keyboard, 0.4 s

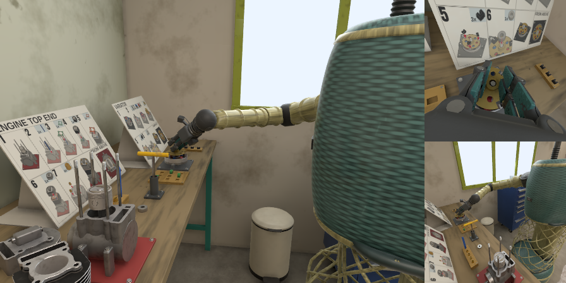R -160 323 1206, -60 59 54, 67 -1 75, 27. Base. Camera 422, 0 24 97, 100 -2 0

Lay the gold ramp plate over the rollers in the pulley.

> d2 f2 x10
